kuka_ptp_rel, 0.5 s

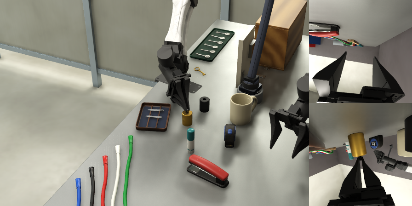R joints 20 -35 171 -22 50 -16, 271 -117 66, 44 84 -30, -89 46 0, 8. L joints -1 -42 154 5 85 -7, 352 295 120, 89 -8 -44, 12 99 7, 75. Camera 1545 735 1162, -65 -51 -57, -60 80 -4

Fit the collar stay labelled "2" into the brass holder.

R: PTP_REL {A1 -0.01, A2 0.08, A3 0.08, A4 -0.11, A5 -0.08, A6 -0.11}
R: GRIP(27.8)
